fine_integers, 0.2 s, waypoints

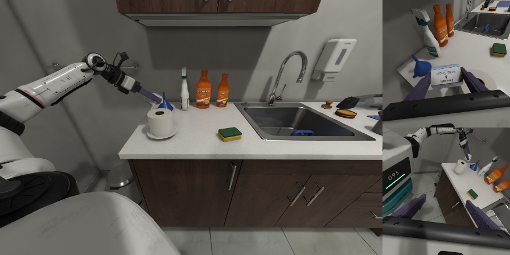R 374 -37 268, -5 76 -65, 95 24 21, 128. L 443 646 156, 78 -3 -63, -5 -100 -1, 90. Camera 134 64 359, 60 61 -52, 71 -70 0
37442,-3746,26808,-14223,-20070,-8787,12800,44273,64569,15572,28254,-791,13484,8972

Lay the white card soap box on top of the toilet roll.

37427,-3764,26816,-14228,-20069,-8802,12800,42749,59937,17072,28594,905,13640,7991
